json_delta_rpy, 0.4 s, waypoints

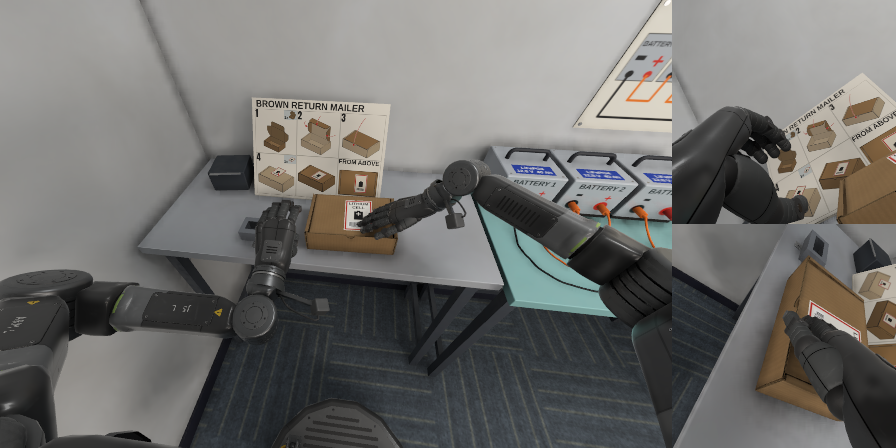R 514 -110 60, 0 -8 -100, 16 98 -7, 32, tips 55 104 74, 27 144 97, 5 158 97, -18 146 96, -40 124 84. L 454 143 150, 88 0 -47, -47 0 -88, 50, tips 15 -14 124, 21 -79 126, 4 -79 125, -12 -80 121, -28 -82 110. Base. Camera 78 8 563, 68 8 -73, 11 -99 0

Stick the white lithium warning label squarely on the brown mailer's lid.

{"right": {"position": {"x": 1.1, "y": -28.4, "z": 45.4}, "rotation": {"roll": -1.4, "pitch": 0.6, "yaw": 0.0}, "grip": 0.31, "thumb": {"thumb_x": 0.3, "thumb_y": 0.0, "thumb_z": -0.2}, "index": {"index_x": 0.0, "index_y": -0.3, "index_z": -0.3}, "middle": {"middle_x": -1.3, "middle_y": -4.7, "middle_z": 6.2}, "ring": {"ring_x": 0.0, "ring_y": -1.1, "ring_z": 1.1}, "little": {"little_x": -0.2, "little_y": 1.2, "little_z": -1.0}}, "left": {"position": {"x": 1.8, "y": 1.9, "z": -1.1}, "rotation": {"roll": 0.0, "pitch": 0.1, "yaw": 0.0}, "thumb": {"thumb_x": 0.1, "thumb_y": 0.2, "thumb_z": 0.0}, "index": {"index_x": 0.0, "index_y": -0.1, "index_z": 0.0}, "middle": {"middle_x": 0.0, "middle_y": -0.1, "middle_z": 0.0}, "ring": {"ring_x": 0.0, "ring_y": -0.2, "ring_z": 0.0}, "little": {"little_x": 0.1, "little_y": -0.2, "little_z": 0.0}}}
